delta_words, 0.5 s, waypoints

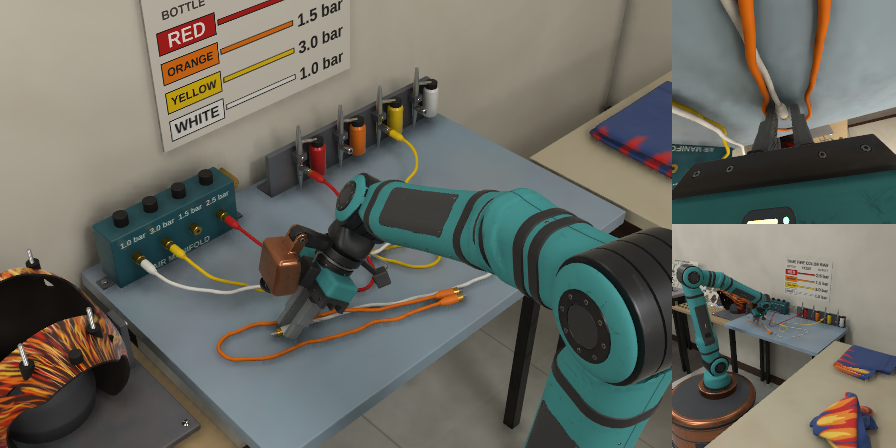R -82 975 977, -55 80 -25, 41 0 -91, 19. Camera 992, -1 62 78, 100 1 0

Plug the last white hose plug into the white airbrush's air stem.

R right 8 up 43 away 4 tipaway 0 close 19
